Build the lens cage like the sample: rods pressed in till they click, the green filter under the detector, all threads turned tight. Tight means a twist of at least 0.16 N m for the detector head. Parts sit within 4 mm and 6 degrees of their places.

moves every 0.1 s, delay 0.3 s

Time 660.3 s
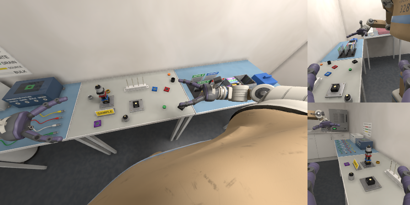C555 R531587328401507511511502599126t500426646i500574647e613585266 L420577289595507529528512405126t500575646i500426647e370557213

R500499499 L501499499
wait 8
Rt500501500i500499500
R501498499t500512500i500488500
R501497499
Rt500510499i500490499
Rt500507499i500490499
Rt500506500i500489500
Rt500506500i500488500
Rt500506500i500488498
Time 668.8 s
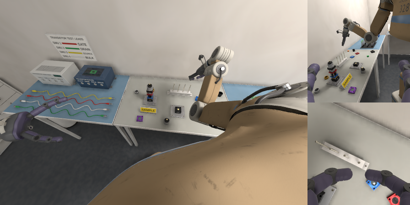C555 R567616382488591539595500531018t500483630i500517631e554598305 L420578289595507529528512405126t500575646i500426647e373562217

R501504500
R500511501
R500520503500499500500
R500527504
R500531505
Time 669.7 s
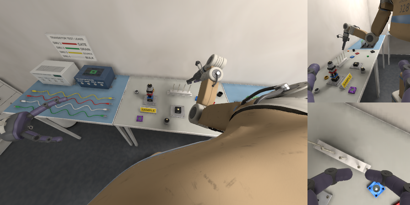C555 R567628384487592538595500532018t500483630i500517631e553600302 L420578289595507529528512405126t500575646i500426647e373562217

hold
R501499499
hold
Rt500505500i500495500
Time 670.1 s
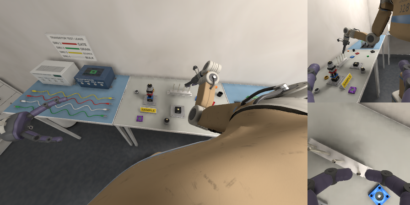C555 R566636385487592538595500531018t500483630i500517631e552600301 L420578289595507529528512405126t500575646i500426647e373562217

R500498500
R500497500t500505500i500495500
Rt500503500i500495500
Rt500503500i500495500
Rt500503500i500495500
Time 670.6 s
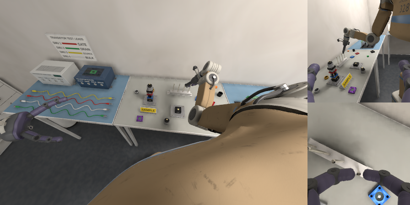C555 R566636386488591539595500531010t500487630i500513631e552600301 L420578289595507529528512405126t500575646i500426647e373562217

Rt500499500i500499500
Rt500504496i500492494
Rt500510492i500483488
Rt500515489i500478483
hold
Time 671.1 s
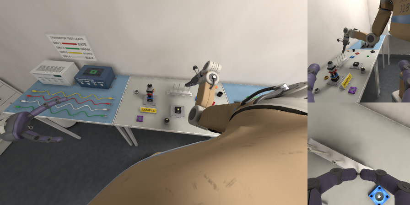C555 R566636386488591539595500531003t500489631i500509631e552600301 L420578289595507529528512405126t500575646i500426647e373562217

Rt500515490i500478484
hold
R500498499
R500492499
R501484499500500501500
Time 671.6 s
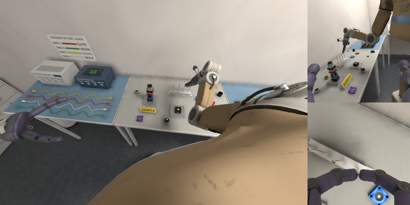C555 R566636386488591539595500531001t500491629i500508630e552600301 L420578289595507529528512405126t500575646i500426647e373562217

R501476499
R500471499
R498470497
R496471494
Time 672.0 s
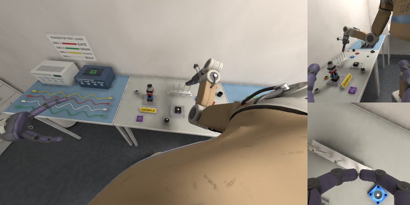C555 R566632386487591539595500531001t500491629i500508630e552600302 L420578289595507529528512405126t500575646i500426647e373562217

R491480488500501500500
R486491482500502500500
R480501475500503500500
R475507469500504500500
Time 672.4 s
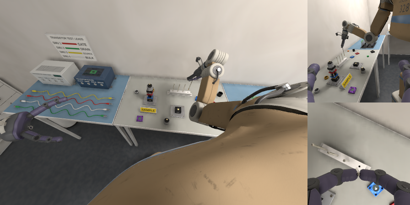C555 R565619384487591539595500531001t500491629i500508630e553598305 L420578289595507529528512405126t500575646i500426647e373562217

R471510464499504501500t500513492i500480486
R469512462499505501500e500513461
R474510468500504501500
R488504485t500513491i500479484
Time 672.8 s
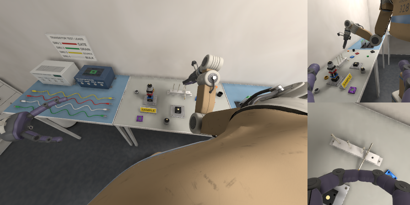C555 R555621373490591540597499526000t500494627i500504628e553603295 L420578289595507529528512405126t500575646i500426647e373562217

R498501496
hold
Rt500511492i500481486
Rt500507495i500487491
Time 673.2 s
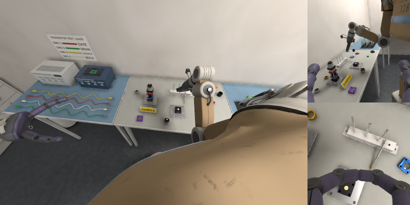C555 R547624362491591540598500522000t500494628i500504629e554607282 L420577289595507529528512405126t500575646i500426647e373562217

R502499500t500505496i500490493
R508502505500499500500t500500498i500497496
R514507512500498500500t500491501i500508501
R520512523500497500500t500487502i500515502
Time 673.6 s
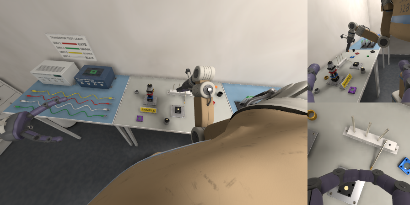C555 R547624362491591540598500522000t500494628i500504629e553607281 L420578289595507529528512405126t500575646i500426647e373562217

R523516533500496500500i500515503
R519518540500496499500i500509502
R512516540501496499500t500499500
R505511531501497499500
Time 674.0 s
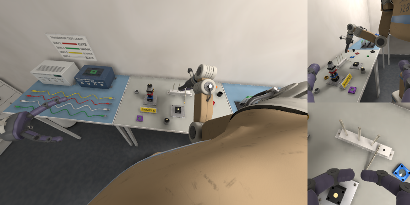C555 R553629370489591539597501525014t500483629i500513630e551606286 L420578289595507529529512405126t500575646i500426647e373562217

R501506520501498500500t500501500i500499500
R500502509501499500500t500501500
hold
Rt500501500
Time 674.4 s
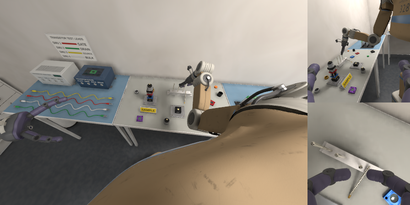C555 R556636385487592538595500531022t500480630i500519631e551601298 L420578289595507529528512405126t500575646i500426647e373562216

Ri500499500
Rt500504500i500495500
Rt500504500i500495500
Rt500504500i500495500
Rt500503500i500495500
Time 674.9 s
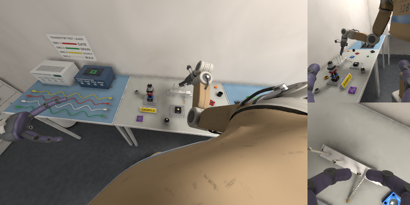C555 R556636387487591539595500531020t500482630i500518631e551601300 L420578289595507529528512405126t500575646i500426647e373562217

Rt500503500i500495500
Rt500503500i500495500
Rt500504500i500495500
Rt500504500i500495500
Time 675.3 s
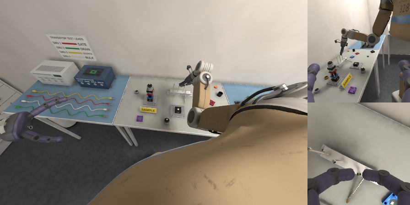C555 R556636387487591539595500531010t500486630i500512631e551601300 L420578289595507529528512405126t500575646i500426647e373562217

Rt500502498i500494496
Rt500508494i500485489
Rt500513489i500478481
Rt500514489i500478482
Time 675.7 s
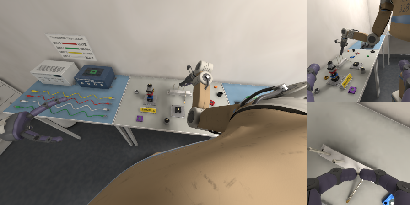C555 R556636387487591539595500531002t500490630i500508632e551601300 L420578289595507529528512405126t500575646i500426647e373562217

Rt500515490i500476482
hold
Rt500513491i500478484
Rt500510494i500483489
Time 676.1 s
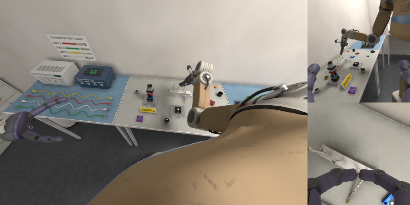C555 R556636387487591539595500531001t500490629i500507630e551601300 L420577289595507529528512405126t500575646i500426647e373562216

Rt500506496i500488493
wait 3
R500491499
R500483499t500507496i500487492
R501477499t500508495i500486491
R500473499
R499472498t500510494i500484489
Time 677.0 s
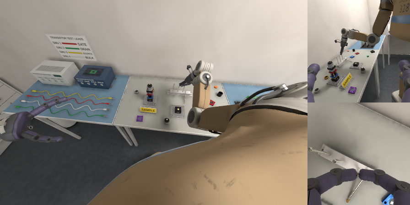C555 R556635387487591539595500531001t500490629i500507631e551601300 L420578289595507529528512405126t500575646i500426647e373562217

R499472495t500511493i500482487
R495480488500501500500t500512492i500480486
R491489481500503500500i500479485
R488499475499503500500t500514490i500477482
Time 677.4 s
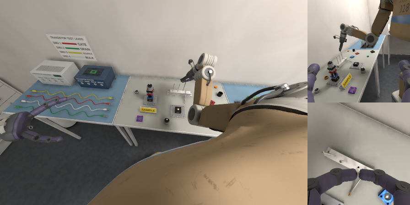C555 R556624386487591539595500531000t500490629i500507631e552599303 L420578289595507529528512405126t500575646i500426647e373562217

R485505470500503500500t500515490
R482510464500504501500i500476481
R480512459500505501500t500513491i500478483e504513461
R480512460499505500500t500515490i500476481
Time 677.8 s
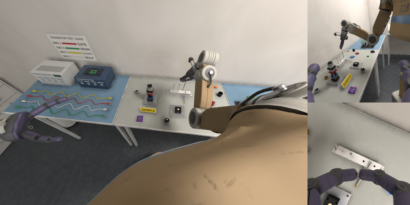C555 R552619379489591539596500528000t500490629i500507631e553601299 L420578289595507529528512405126t500575646i500426647e373562217

R481511463499504500500
R487508473500503501500
R493505483500502501500
R497503492t500513491i500478483
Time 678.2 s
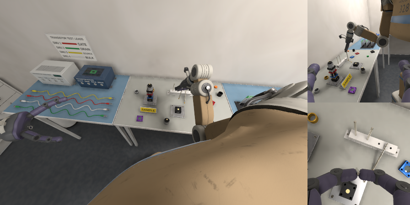C555 R544624362492591540598499521000t500490630i500507631e556607282 L420577289595507529528512405126t500575646i500426647e373562217

R499500498t500510493i500483487
Rt500506496i500488492
hold
hold
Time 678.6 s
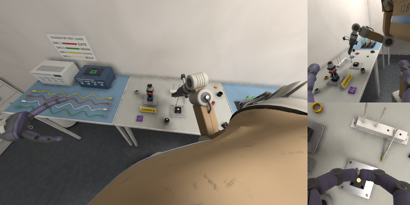C555 R540627354493591541598500517000t500490630i500507631e561608274 L420577289595507529528512405126t500575646i500426647e373562217

hold
R502499500
hold
R502499500t500507496i500487491
hold
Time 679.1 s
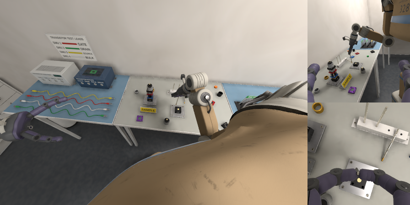C555 R539627354493591540598500518000t500490630i500507631e560608274 L420577289595507529528512405126t500575646i500426647e373562217

Rt500508495i500486490
hold
R501499496
R500500491501500499500
R499501488502500498500
R500502490502500499500
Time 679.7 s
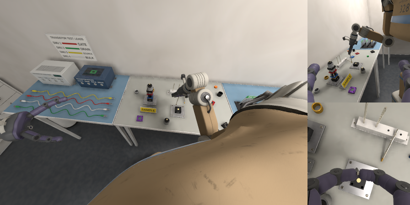C555 R540627354493591540598500518000t500490630i500507631e560608274 L420577289595507529528512405126t500575646i500426647e373562217

R500504493
R500505497
R501504499
R501502499500500500500
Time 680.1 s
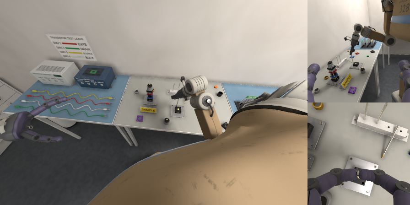C555 R539628350495590542598498518000t500490630i500507631e565608271 L420577289595507529528512405126t500575646i500426647e373562217

hold
hold
R501502500
R501506500
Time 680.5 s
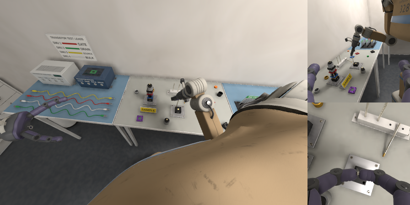C555 R539630350494590542598498518000t500490630i500507631e566608269 L420577289595507529528512405126t500575646i500426647e373562217

R501507499
R501505499
R501504500
R502505499t500509495i500484489
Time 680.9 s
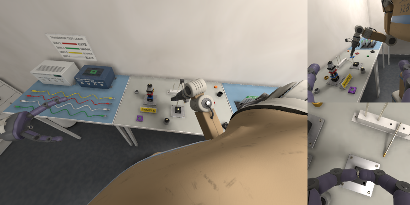C555 R539632350494590542598498518000t500490630i500507631e566608269 L420577289595507529528512405126t500575646i500426647e373562217

R502505499t500510494i500482488
Rt500512493i500480486
Rt500513492i500478484
Rt500515490i500476481
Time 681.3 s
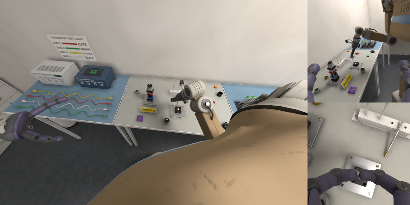C555 R539633350494590543598498518001t500490629i500507630e567608268 L420578289595507529528512405126t500575646i500426647e373562217

Rt500511493i500481487
R501500499t500504498i500493496
R501497499t500499500i500501500
R501493499t500496500i500503500
R502489499t500494500i500505500
R503480502t500492500i500510499
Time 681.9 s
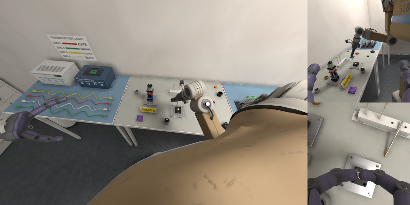C555 R539633350494590543598498518001t500490629i500507630e567608268 L420578289595507529528512405126t500575646i500426647e373562217

R505475506500499500500t500496500i500508500
R509480513i500505500
R514488521500498500500t500501501
R517500527499497500500
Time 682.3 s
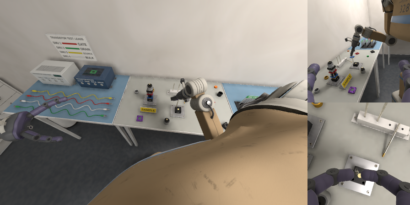C555 R540627351494590543598498518016t500482629i500514630e563608272 L420577289595507529528512405126t500575646i500426647e373562217

R517510532499496500500
R514516539500496500500
R510518546500496500500
R504518546500496500500
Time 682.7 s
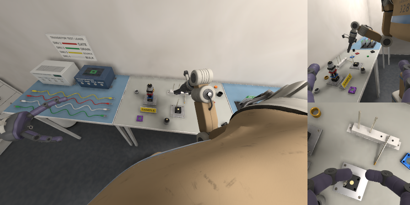C555 R544624359493591541598498521018t500482630i500517630e558608279 L420577289595507529528512405126t500575646i500426647e373562217

R500516543500496500500
R499512533500497500500
R499507521501498500500
R500503509501499500500
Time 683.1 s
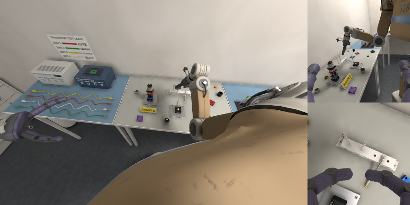C555 R548632377489591539596500528018t500483630i500517630e552604292 L420577289595507529529512405126t500575646i500426647e373562217

hold
hold
hold
hold
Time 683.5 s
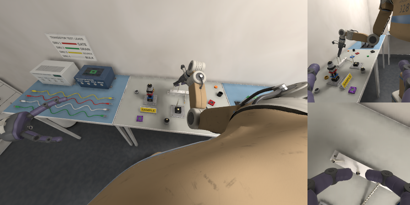C555 R547636388487592538595500531018t500483630i500517630e550601299 L420577289595507529528512405126t500575646i500426647e373562216

hold
R500498499t500505499i500495500
R499498500
R500499500
Rt500503500i500495500
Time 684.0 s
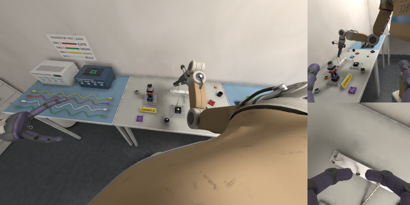C555 R547636388487591539595500531018t500483630i500517630e550601300 L420577289595507529528512405126t500575646i500426647e373562217

Ri500495500
Rt500503500
Rt500503500i500495500
Rt500502498i500496497
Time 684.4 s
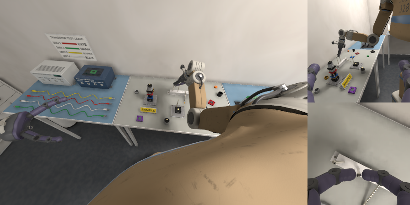C555 R546636388487591539595500531005t500489630i500510630e550601300 L420577289595507529528512405126t500575646i500426647e373562217

Rt500507495i500487491
Rt500513490i500479484
Rt500514490i500479484
Rt500515490i500478484
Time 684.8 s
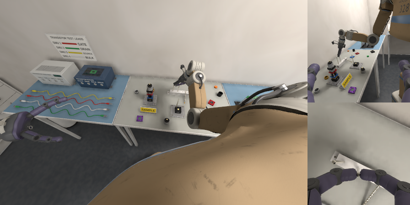C555 R546636388487591539595500531002t500490630i500508630e550601300 L420577289595507529528512405126t500575646i500426647e373562217

hold
hold
R500498498t500514490i500477483
hold
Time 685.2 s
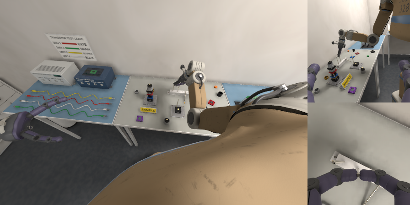C555 R546636388488591539595500531001t500491629i500508630e550601300 L420577289595507529528512405126t500575646i500426647e373562217

hold
hold
R500490499
R500481499
R500475499
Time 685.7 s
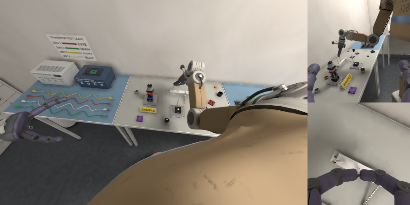C555 R546636388488591539595500531001t500491629i500508630e550601299 L420577289595507529528512405126t500575646i500426647e373562216

R500470497
R501467493
R501468487
R501475477
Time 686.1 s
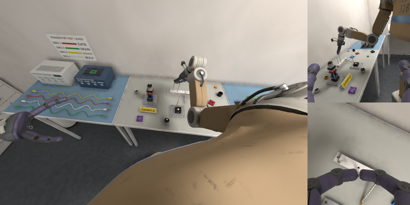C555 R546628388488591539595500531001t500491629i500508630e551600301 L420577289595507529528512405126t500575646i500426647e373562216

R501486467e498508484
R501500458
R501510452
R501518452
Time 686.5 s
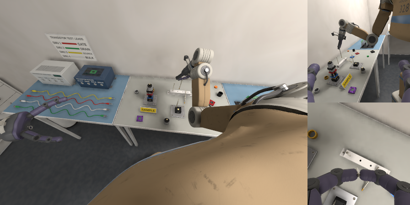C555 R546616380488591539595500531001t500491629i500508630e552600301 L420577289595507529528512405126t500575646i500426647e373562216

R501522457
R501519469
R501513481
R501506491
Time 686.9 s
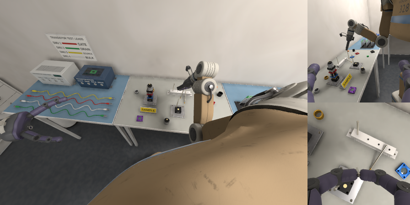C555 R546621360487591539595500531001t500491629i500508630e551606285 L420577289595507529528512405126t500575646i500426647e373562217

hold
hold
hold
hold
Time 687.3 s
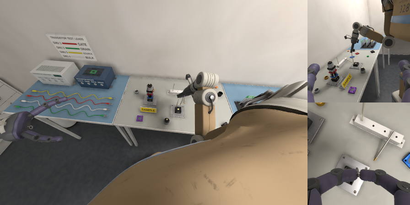C555 R546626353487591539595500531001t500491629i500508630e551608273 L420577289595507529528512405126t500575646i500426647e373562217

hold
hold
R502500499
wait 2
R501499500
hold
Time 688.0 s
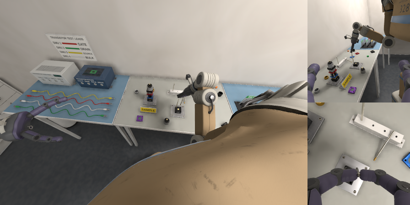C555 R547627353487591539595500531001t500491629i500508630e551608273 L420578289595507529528512405126t500575646i500426647e373562217

R501499497
R500501491501500499500
R499502489501500498500
R499504491
R501505495
R501505498
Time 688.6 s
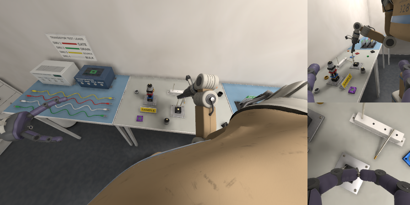C555 R546627351489591539595498531001t500491629i500508630e552608270 L420577289595507529528512405126t500575646i500426647e373562217

R501504499
hold
hold
hold
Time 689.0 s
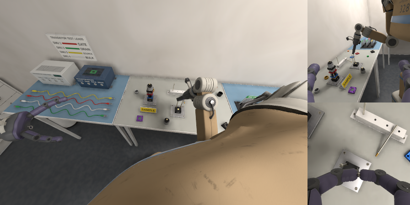C555 R546630350489591539595498531001t500491629i500508630e553608267 L420577289595507529528512405126t500575646i500426647e373562217

R501502499
R501506500
R501507500
R501505499
R501504499501500500500
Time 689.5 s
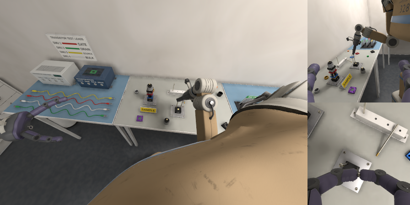C555 R546631350489591539595498531001t500491629i500508630e553608266 L420577289595507529528512405126t500575646i500426647e373562217

R501504499
hold
hold
hold
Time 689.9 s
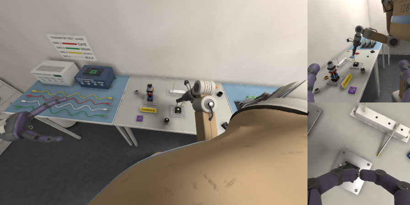C555 R546633350489591540595497531001t500491629i500508630e553608265 L420578289595507529528512405126t500575646i500426647e373562217

R502506500
R502508500
R501508499
hold
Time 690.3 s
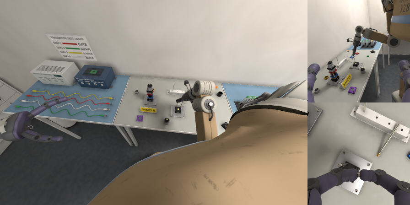C555 R546633350489591540595497531001t500491629i500508630e553608265 L420578289595507529528512405126t500575646i500426647e373562218

hold
hold
R502503499t500511494i500482489
R502499499t500504498i500493497
